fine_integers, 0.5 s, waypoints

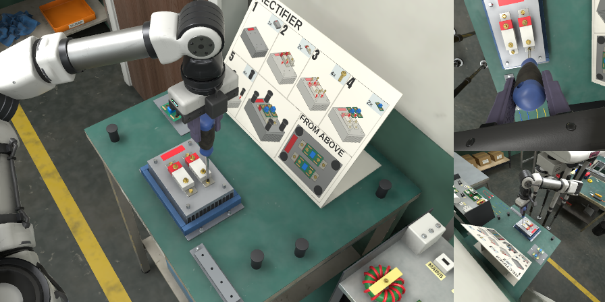R 600 235 238, -1 0 -100, 97 26 -1, 33. Base. Camera 429 -288 906, 23 55 -80, 93 -38 0
60028,23462,23829,-19106,-24829,33,3294,0,0,0

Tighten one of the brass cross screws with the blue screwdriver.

60166,23484,23718,-25976,-17537,101,2401,-10,-5,0
